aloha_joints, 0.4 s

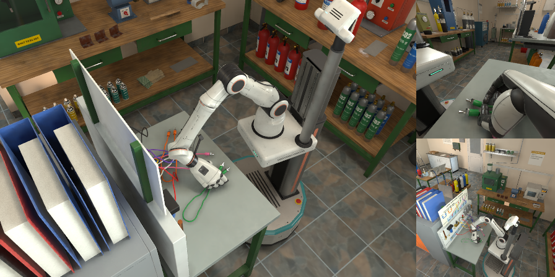R joints -5 39 107 4 90 -137, 384 129 1, -52 -16 -84, -30 96 0, 0, tips 26 53 154, 27 75 157, 9 61 105, -14 57 94, -30 55 85. Torso joints 540. Base. Camera 831 953 1409, -26 -58 -77, -92 39 1
[-0.093, 0.689, 1.863, 0.077, 1.570, -2.383, 0.00, 0.026, 0.053, 0.154, 0.027, 0.075, 0.157, 0.009, 0.061, 0.105, -0.014, 0.057, 0.094, -0.030, 0.055, 0.085, 0.540, 0.000, 0.000, 0.000]

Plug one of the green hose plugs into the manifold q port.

[-0.095, 0.701, 1.856, 0.070, 1.576, -2.383, 0.00, 0.026, 0.063, 0.150, 0.029, 0.064, 0.151, 0.009, 0.061, 0.101, -0.014, 0.057, 0.090, -0.030, 0.055, 0.081, 0.540, 0.000, 0.000, 0.000]
